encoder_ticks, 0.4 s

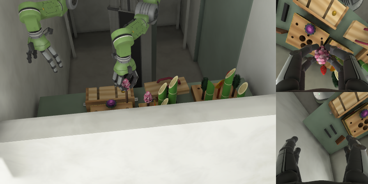R joints -5 6 73 35 118 150 41, 564 -154 304, 0 0 -100, 14 99 0, 126, tips 18 -74 147, 18 74 147, -18 74 147, -18 -74 147. L joints 1 -18 75 50 51 -136 16, 494 205 213, 0 0 -100, -83 56 0, 14, tips 19 15 145, 18 -16 145, -18 -15 145, -18 14 145. Torso joints 805. Base. Camera 1433 644 1188, -66 -27 -70, -35 94 -3
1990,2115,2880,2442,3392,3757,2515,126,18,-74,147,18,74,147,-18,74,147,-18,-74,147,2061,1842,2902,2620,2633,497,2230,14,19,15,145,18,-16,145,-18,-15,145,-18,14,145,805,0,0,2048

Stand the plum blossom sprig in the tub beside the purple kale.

1990,2115,2880,2442,3392,3757,2516,126,18,-74,147,18,74,147,-18,74,147,-18,-74,147,2055,1844,2855,2635,2597,549,2200,0,19,9,143,19,-7,142,-17,-7,142,-17,6,142,805,0,0,2048
